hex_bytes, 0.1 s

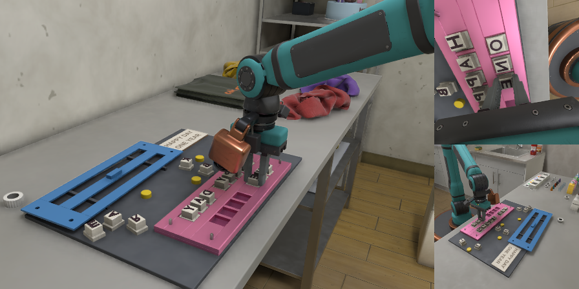R 96 400 746, 0 100 1, 88 0 -47, 22. Camera 437, 1 40 92, 100 -4 0

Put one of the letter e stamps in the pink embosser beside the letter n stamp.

800800800800800800A53
